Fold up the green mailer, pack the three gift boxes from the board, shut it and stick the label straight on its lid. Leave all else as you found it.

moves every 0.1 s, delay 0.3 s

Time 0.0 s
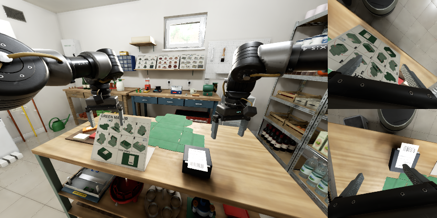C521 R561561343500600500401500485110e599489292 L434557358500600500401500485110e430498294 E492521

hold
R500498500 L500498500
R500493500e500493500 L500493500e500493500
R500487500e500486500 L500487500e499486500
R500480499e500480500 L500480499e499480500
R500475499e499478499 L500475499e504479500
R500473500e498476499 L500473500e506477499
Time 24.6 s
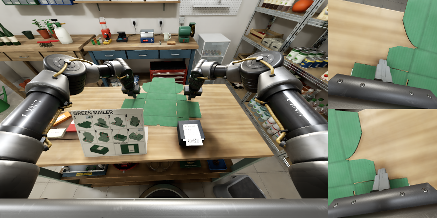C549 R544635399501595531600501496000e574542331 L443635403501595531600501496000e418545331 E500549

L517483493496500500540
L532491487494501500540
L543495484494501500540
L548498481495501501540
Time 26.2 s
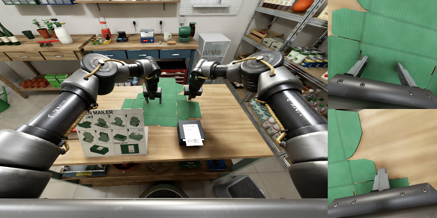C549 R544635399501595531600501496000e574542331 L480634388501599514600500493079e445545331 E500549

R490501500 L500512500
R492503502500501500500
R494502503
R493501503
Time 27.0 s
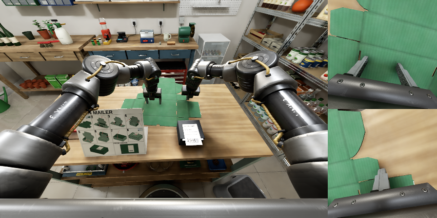C549 R540634399502595531600500493000e570542332 L479635388501599514600500493079e445546331 E500549

R489478502502500500500
R482482503501500502500
R479485504501500505500
R475492505501500509500
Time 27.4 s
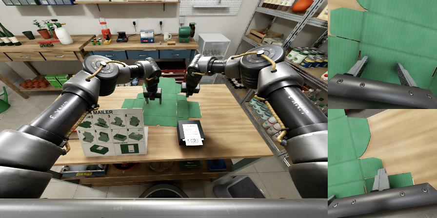C549 R539628399502594533600500493000e571538331 L480635388501599514600500493079e445546331 E500549

R470500505501500512500
R466508505501500514500
R465512505501500517500
R469517504501500518500
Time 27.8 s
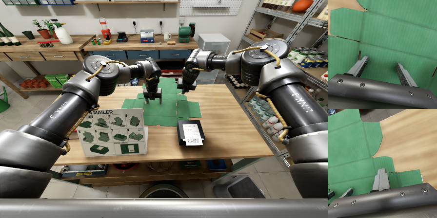C549 R529622400494593535599510493000e570535331 L480635388501599514600500493079e445546331 E500549

R475523504501500518500
R483522503501500514500
R492515502
R497507502
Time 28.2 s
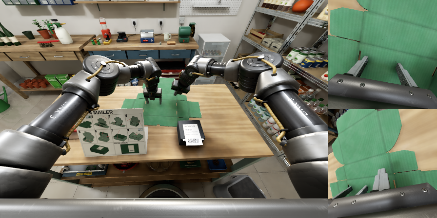C549 R515627401472589537594532493000e572543331 L480635388501599514600500493079e446546331 E500549

R499504502
hold
hold
hold
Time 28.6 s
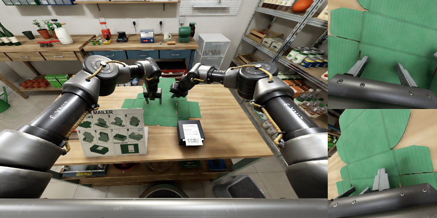C549 R512631401464586537591541493000e575550331 L480635388501599514600500493079e445546331 E500549

hold
hold
R500502503
R500503504
R499504504
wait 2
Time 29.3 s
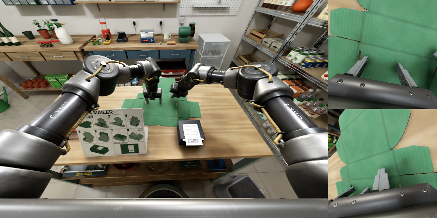C549 R512632401464586537591541494000e575550331 L480635388501599514600500493079e445546331 E500549

hold
R503479502e505482499
R506458500e511466498
R509450490
R514461479499499498500
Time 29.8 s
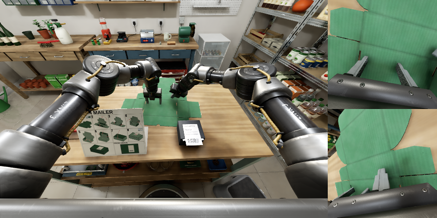C549 R512632402464586537591541494000e574551331 L480635388501599514600500493079e445546331 E500549

R532483486497499491500
R549507499495500482500
R561523510495500473500
R562526514495499471500
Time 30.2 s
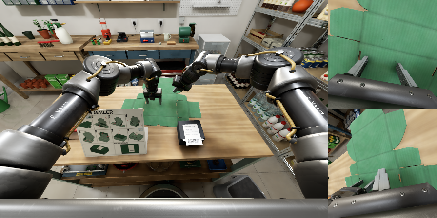C549 R515615397465586538591540494000e582537329 L480635388501599514600500493079e446546331 E500549

R543519511497499479500
R518509506499500490500
hold
R501502502
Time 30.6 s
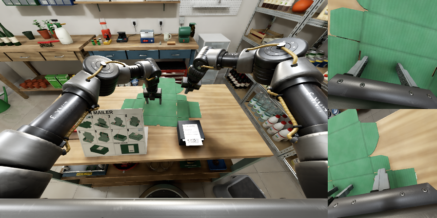C549 R538620398494595532599509493000e577534330 L480635388501599514600500493079e445546331 E500549

hold
hold
R501515502
R502527501
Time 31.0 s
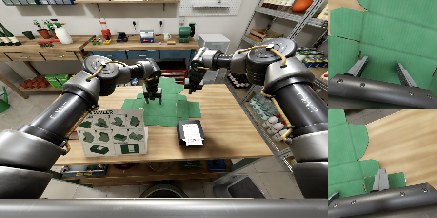C549 R543622399502595531600500493000e574534330 L480635388501599514600500493079e445546331 E500549

R502531501499500500500
R501524502
R499519502
R498515502
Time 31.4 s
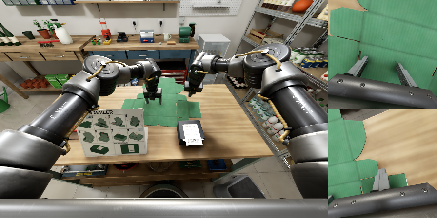C549 R543628399502595531600500493000e573538331 L480635388501599514600500493079e445546331 E500549

R496509502
R495505502
R493502502
R493502502
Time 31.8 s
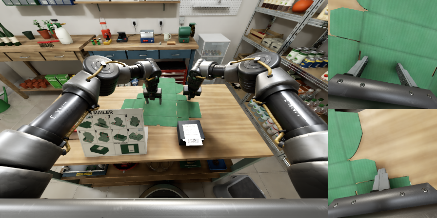C549 R543635399502595531600500493000e572543331 L480635388501599514600500493079e445546331 E500549

R495501502
R495497502
R494488502501500501500
R491480503502500501500
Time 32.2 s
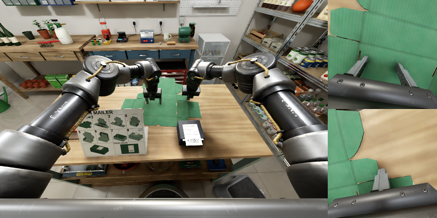C549 R541635399503595531600499493000e570544332 L479635388501599514600500493079e445546331 E500549

R486478503e496480498
R481479503502499502500e493482499
R475483504502499505500e496489499
R471489504501500508500
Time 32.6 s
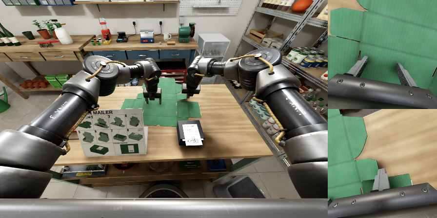C549 R540629399503595532600499492000e571541331 L479635388501599514600500493079e445546331 E500549

R465499505500500512500
R463509506500500513500
R464511506501500516500
R467514505502500518500
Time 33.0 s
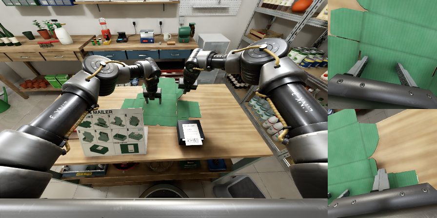C549 R531621400496594535599507492000e569534331 L479635389501599515600500493079e445546332 E500549

R473520504502500519500 L500512500
R478524503501500517500
R488519503500500510500
R495511502
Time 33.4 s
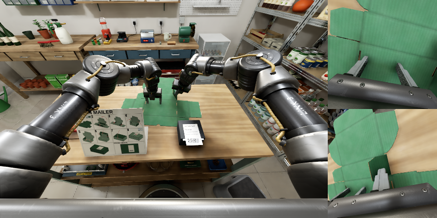C549 R517626401475590536595529493000e570541331 L480635388501599514600500493079e445546331 E500549

R499505502
hold
R500503502
hold
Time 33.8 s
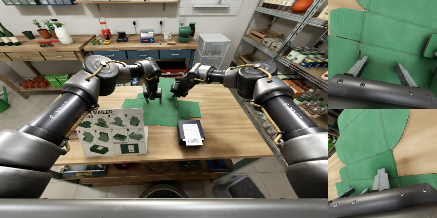C549 R513632401465586537591541493000e574550331 L480635388501599514600500493079e445546331 E500549

hold
R499502502 L500512500
R500499502
R501481502
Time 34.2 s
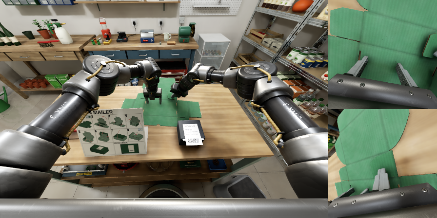C549 R512632402465586537591541493000e574550331 L480635388501599514600500493079e445546331 E500549

R504462501
R508454494
R513460485500501500500
R516476473497508499500e526474492
R515491462493517497500
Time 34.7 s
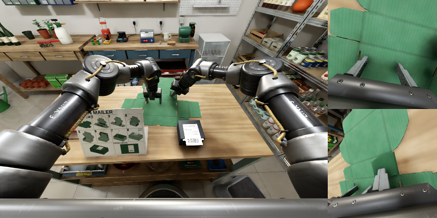C549 R513624401465586537591541493000e576545331 L480635388501599514600500493079e445546331 E500549

R511504455489527495500
R506510451486534494500
R497512451485537495500
R489511451484537497500e465495506
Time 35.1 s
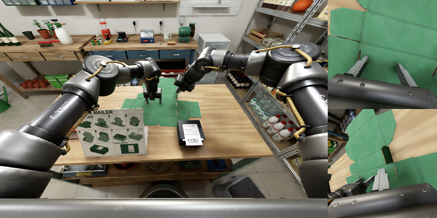C549 R518612393468587538591540485000e586534328 L479635388501599514600500493079e445546331 E500549

R482511451483537499500e459487504
R477511450483538501500e460486502
R471510451484538503500e463488500
R465510452485537505500e468498501
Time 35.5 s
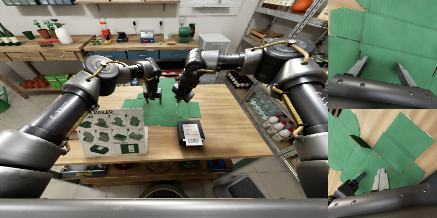C549 R519616369492596528570526433000e578532329 L480635388501599514600500493079e445546331 E500549

R458509455486535506500e471509502
R455509459487532506500
R469506475492520504500
R486503491496509502500
